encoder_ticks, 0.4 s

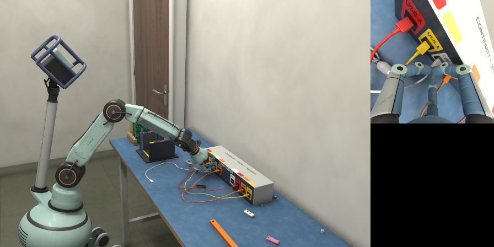R joints 39 19 89 49 31 9, 584 -353 841, 63 -15 -76, 7 -97 25, 0, tips 0 -8 133, 5 3 132, -7 6 134. Torso joints 22. Base. Camera -594 -1482 1669, 62 71 -34, 75 -66 2
2495,2265,3059,2602,2401,2152,0,0,-8,133,5,3,132,-7,6,134,22,0,0,2048

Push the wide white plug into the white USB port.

2495,2265,3060,2601,2401,2152,17,0,-16,133,14,8,133,-14,9,132,22,0,0,2048
